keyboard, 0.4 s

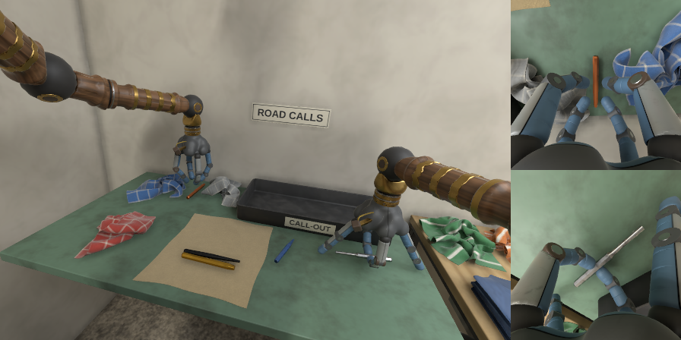R 344 468 568, -1 100 0, 18 0 98, 9, tips 0 -14 163, 129 0 171, 1 14 163, -130 0 171. L -223 414 937, 0 100 -1, -88 -1 -48, 37, tips 0 29 179, 28 0 179, 0 -28 179, -28 0 179. Base. Camera 485, 2 36 93, 100 -6 0

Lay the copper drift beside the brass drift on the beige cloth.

R> d1 r17 s1 x9 L> d2 f33 w8
